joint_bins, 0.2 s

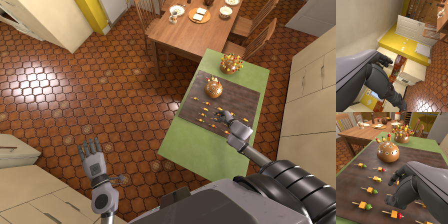R joints -47 39 119 -5 -39 102, 287 -406 82, 28 39 -88, 62 -77 -14, 15, tips 15 25 124, 22 67 125, 5 43 74, -11 40 66, -27 38 59. L joints -49 22 130 -83 -24 71, 329 314 260, 68 42 -61, -73 29 -62, 96, tips 15 12 123, 26 -105 124, 5 -106 125, -16 -106 122, -40 -102 103. Torso joints 636. Base. Camera 208 -19 840, 29 -11 -95, -35 -93 0

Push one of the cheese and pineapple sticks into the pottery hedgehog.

129 128 128 129 128 127 40 128 128 128 128 128 128 128 128 128 128 128 128 128 128 128 129 127 128 129 129 127 255 128 128 128 128 128 128 128 128 128 128 128 128 128 128 128 128 116 124 121
